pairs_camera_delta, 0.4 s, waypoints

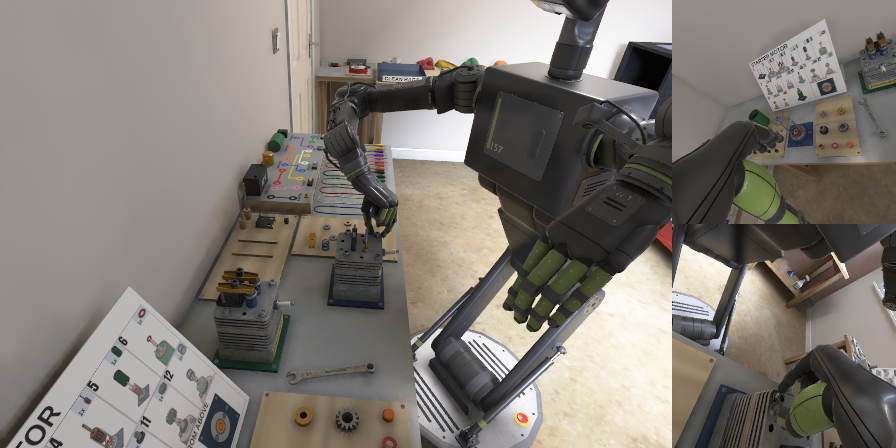R 96 17 906, -10 94 34, 94 20 -27, 6, tips 16 33 124, 16 63 125, 7 45 63, -10 43 56, -22 42 51. L 253 77 451, -2 83 56, 90 -23 36, 96, tips 15 12 123, 21 -106 124, 4 -106 125, -13 -107 122, -28 -104 102. Base. Camera 652, 2 -83 -56

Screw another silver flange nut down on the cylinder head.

R: position x=+0 y=+2 z=-3 rotation rx=+0.5 ry=-20.1 rz=-13.6 grip=+1 thumb thumb_x=+0 thumb_y=-2 thumb_z=+0 index index_x=+0 index_y=+0 index_z=+0 middle middle_x=+0 middle_y=+0 middle_z=+2 ring ring_x=+0 ring_y=-1 ring_z=+2 little little_x=+0 little_y=-1 little_z=+1 | L: position x=-1 y=+1 z=-1 rotation rx=+0.1 ry=+0.0 rz=+0.0 | base forward=+0 left=+0 turn_left=+0.0
